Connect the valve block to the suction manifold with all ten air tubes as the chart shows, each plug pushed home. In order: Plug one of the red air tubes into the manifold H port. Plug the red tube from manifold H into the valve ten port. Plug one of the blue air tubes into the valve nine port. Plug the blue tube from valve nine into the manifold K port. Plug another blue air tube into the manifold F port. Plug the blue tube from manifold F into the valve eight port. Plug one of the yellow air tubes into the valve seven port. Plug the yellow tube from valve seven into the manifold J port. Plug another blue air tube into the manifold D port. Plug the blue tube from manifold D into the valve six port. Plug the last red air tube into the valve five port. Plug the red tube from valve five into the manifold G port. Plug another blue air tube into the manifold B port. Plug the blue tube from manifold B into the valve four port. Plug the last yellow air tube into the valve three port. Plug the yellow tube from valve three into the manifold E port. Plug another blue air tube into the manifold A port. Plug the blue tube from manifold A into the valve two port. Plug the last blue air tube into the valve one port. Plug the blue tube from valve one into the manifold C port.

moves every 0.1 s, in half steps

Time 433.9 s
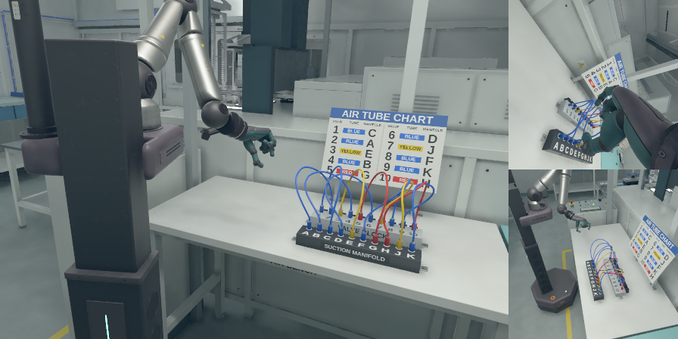C517 R511575521553585495548475584039t515509615i515584616m507544574r490541566l478539559e444463536

done
